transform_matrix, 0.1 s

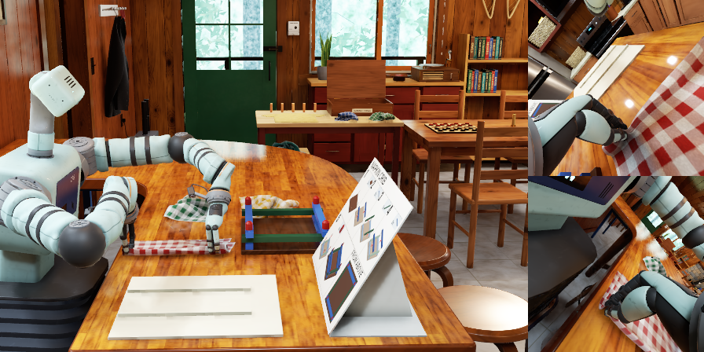R 295 -74 1023, 0 0 -100, -3 100 0, 0, tips 12 32 105, 18 40 105, 3 40 105. L 517 -67 1022, 0 0 -100, -3 100 0, 0, tips 12 -32 105, 18 -42 105, 3 -40 105. Base. Camera 695 -1696 1626, -3 97 -24, 100 3 0
right matrix: -1.000 -0.031 0.001 0.295 -0.031 1.000 0.005 -0.074 -0.001 0.005 -1.000 1.023; gripper: 0.000; thumb: 0.012 0.032 0.105; index: 0.018 0.040 0.105; middle: 0.003 0.040 0.105
left matrix: -1.000 -0.029 -0.001 0.517 -0.029 1.000 0.004 -0.067 0.001 0.004 -1.000 1.022; gripper: 0.000; thumb: 0.012 -0.032 0.105; index: 0.018 -0.042 0.105; middle: 0.003 -0.040 0.105
base: 0.000 0.000 0.000

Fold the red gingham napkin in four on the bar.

right matrix: -0.999 -0.032 -0.008 0.295 -0.032 0.999 -0.002 -0.081 0.008 -0.002 -1.000 1.020; thumb: 0.016 0.063 0.089; index: 0.015 0.022 0.095; middle: 0.005 0.033 0.100
left matrix: -1.000 -0.031 0.003 0.518 -0.031 1.000 0.002 -0.074 -0.003 0.002 -1.000 1.019; thumb: 0.017 -0.064 0.089; index: 0.015 -0.021 0.095; middle: 0.004 -0.031 0.100
